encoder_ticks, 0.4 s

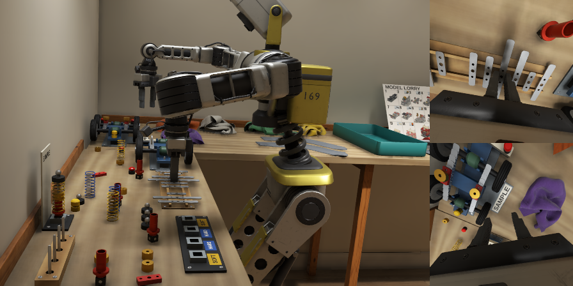R joints 112 74 -111 88 -84 90 -124, 430 -459 151, 0 0 -100, -68 -73 0, 44. L joints 81 35 -102 126 -106 81 -82, 304 95 23, 0 0 -100, 9 -100 0, 13. Torso joints 372. Base. Camera 291 1311 384, -8 -98 -21, -100 6 7
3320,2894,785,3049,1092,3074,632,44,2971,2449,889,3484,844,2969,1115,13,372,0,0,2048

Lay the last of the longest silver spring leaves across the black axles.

3319,2894,785,3048,1092,3073,632,44,3015,2391,954,3478,929,3023,1230,0,372,0,0,2048
